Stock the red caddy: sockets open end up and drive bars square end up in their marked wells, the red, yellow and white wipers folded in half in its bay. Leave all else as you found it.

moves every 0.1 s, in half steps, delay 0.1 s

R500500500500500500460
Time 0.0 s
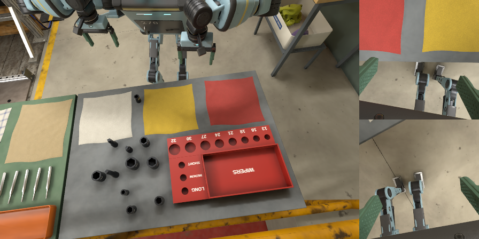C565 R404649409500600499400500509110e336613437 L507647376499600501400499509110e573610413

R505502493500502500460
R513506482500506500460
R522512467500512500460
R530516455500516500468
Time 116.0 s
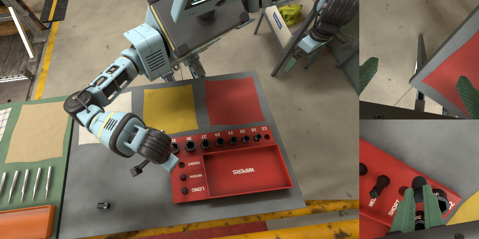C565 R480667278500600500421499561012e412630316 L608647370499600500416499445110e636610439

R555508502
R534522502e525510486
R516534501500502500500
R506536499
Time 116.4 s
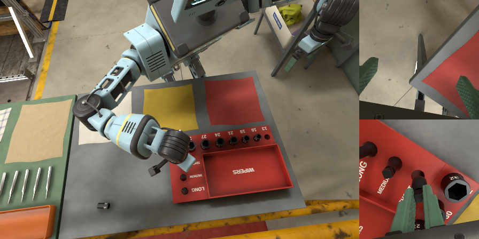C565 R490671279500600500421499561012e421629312 L608648370499600500416499445110e636610439

R502528500
R500516500
hold
R498500500
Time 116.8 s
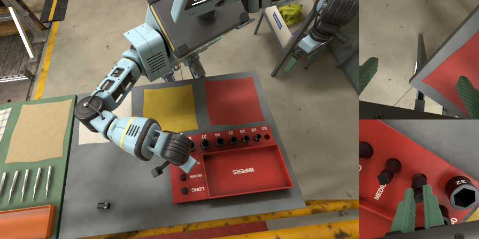C565 R491676279500600500421500562012e421631311 L608647370499600500416499445110e636610439

hold
hold
R500502500
R502504500
R502506500
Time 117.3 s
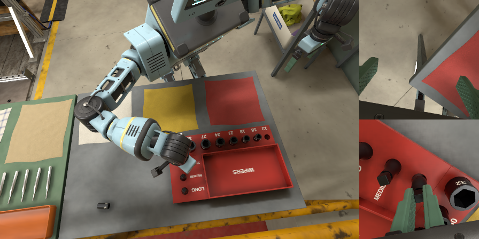C565 R491677279500600500421500562012e421631312 L608647370499600500416499445110e636610439

R500508500
R500510500
R500510500
R500512500
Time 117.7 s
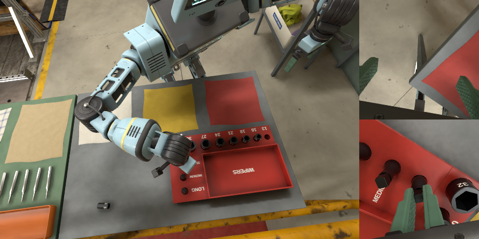C565 R491679279500600500421500562012e421632311 L608647370499600500416499445110e636610439

R500512500
R500512500
R500510500
R500506502
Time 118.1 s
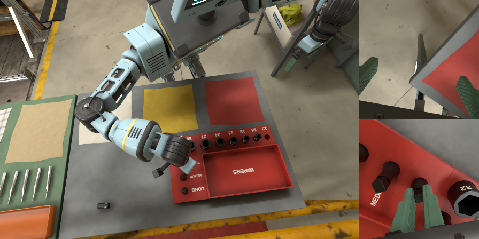C565 R491681279500600500421500562012e421633311 L608647370499600500416499445110e636610439

hold
R500500500
hold
R500500500500500500522
hold
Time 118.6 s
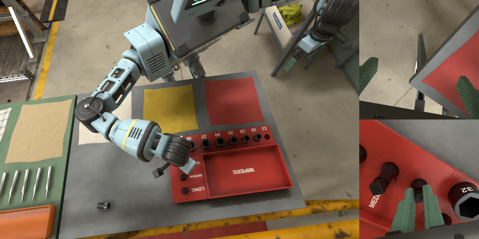C565 R491682279500600500421500562012e421633311 L608647370499600500416499445110e636610439

hold
hold
hold
hold
R500484500
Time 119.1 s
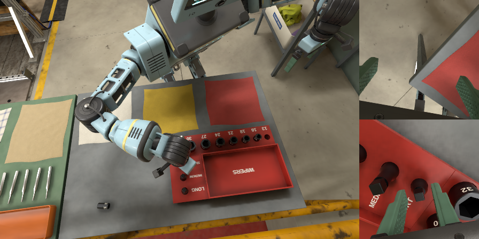C565 R491682279500600500421500562034e421633312 L608647370499600500416499445110e636610439

R500464500
R502448500e504490499
R500438500
R500438500
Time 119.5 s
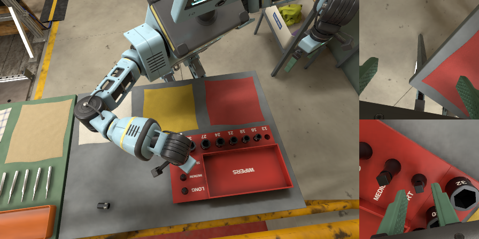C565 R491675279500600500421500562034e421631311 L608647370499600500416499445110e636610439

R500442500
R500456500
R500470500
R500484500
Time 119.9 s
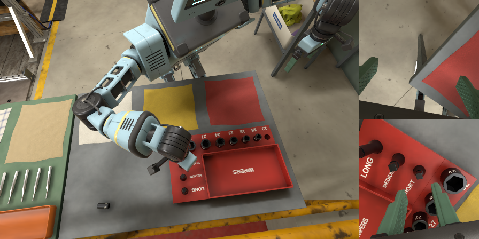C565 R491663279500600500421500562034e423626311 L608647370499600500416499445110e636610439

hold
hold
hold
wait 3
R496500499
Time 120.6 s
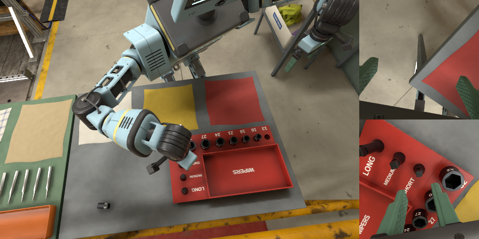C565 R491661279500600500421500562034e423626311 L608647370499600500416499445110e637610439

R492498497498500502500
R491494494498502502500e495488505
R489492492498502502500
R485490491495504503500
